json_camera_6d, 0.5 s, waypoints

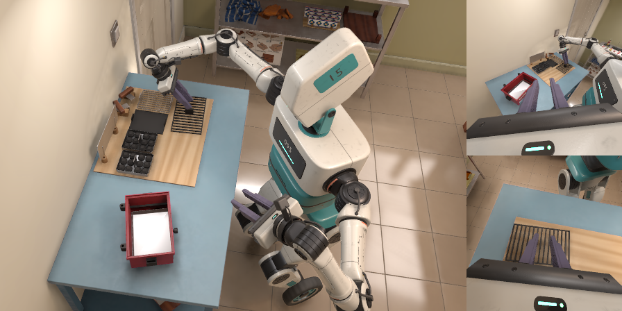R -184 -219 1827, 50 56 66, -9 79 -60, 31. L 22 114 1156, -56 -29 78, 71 -65 27, 30. Base. Camera 1434, 8 -60 -80
{"right": {"position": [-0.184, -0.219, 1.827], "rotation": [0.862, -0.244, -0.443, -0.085, 0.793, -0.603], "gripper": 0.031}, "left": {"position": [0.022, 0.114, 1.156], "rotation": [-0.425, -0.702, -0.571, 0.711, -0.650, 0.270], "gripper": 0.030}, "base": [0.000, 0.000, 0.000]}

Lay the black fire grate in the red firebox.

{"right": {"position": [-0.185, -0.222, 1.836], "rotation": [0.864, -0.259, -0.432, -0.062, 0.796, -0.602], "gripper": 0.031}, "left": {"position": [0.022, 0.114, 1.155], "rotation": [-0.426, -0.702, -0.571, 0.711, -0.650, 0.269], "gripper": 0.030}, "base": [0.000, 0.000, 0.000]}
